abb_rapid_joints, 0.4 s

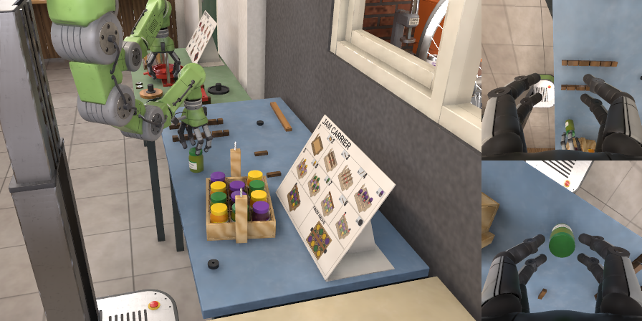R joints -55 10 31 62 134 128 69, 351 190 93, 0 0 -100, -50 87 0, 52, tips 19 -33 147, 18 34 147, -18 34 147, -18 -35 147. L joints 60 -12 81 47 115 154 -125, 295 568 239, 0 0 -100, 100 0 0, 66, tips 19 41 147, 18 -41 146, -18 -41 146, -18 41 147. Torso joints 800. Base. Camera 157 -1266 841, 21 85 -48, 97 -24 -1
T_ROB_R: MoveAbsJ [-54.9,9.9,30.5,61.7,134.5,128.0,69.4], vmax, fine, tool0;
T_ROB_R: g_MoveTo 51.7;
T_ROB_R: Set_thumb [18.8,-33.2,146.6];
T_ROB_R: Set_index [18.4,34.4,147.0];
T_ROB_R: Set_middle [-18.4,34.5,146.8];
T_ROB_R: Set_ring [-18.4,-34.6,146.9];
T_ROB_L: MoveAbsJ [59.8,-12.2,80.8,46.6,114.8,153.9,-125.3], vmax, fine, tool0;
T_ROB_L: g_MoveTo 66.0;
T_ROB_L: Set_thumb [18.7,40.9,146.9];
T_ROB_L: Set_index [18.4,-41.1,146.0];
T_ROB_L: Set_middle [-18.4,-40.8,146.1];
T_ROB_L: Set_ring [-18.4,41.3,146.9];
Set_torso [800.3];
Set_base [0.0,0.0,0.0];

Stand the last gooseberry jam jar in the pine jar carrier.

T_ROB_R: MoveAbsJ [-54.9,10.6,27.8,61.4,137.0,123.9,72.0], vmax, fine, tool0;
T_ROB_R: g_MoveTo 17.4;
T_ROB_R: Set_thumb [18.8,-14.6,143.6];
T_ROB_R: Set_index [18.4,9.1,142.1];
T_ROB_R: Set_middle [-18.4,10.4,141.8];
T_ROB_R: Set_ring [-18.4,-9.5,141.9];
T_ROB_L: g_MoveTo 66.2;
T_ROB_L: Set_thumb [18.8,40.8,146.5];
T_ROB_L: Set_index [18.4,-41.9,146.0];
T_ROB_L: Set_middle [-18.4,-41.4,146.1];
T_ROB_L: Set_ring [-18.4,41.2,147.0];
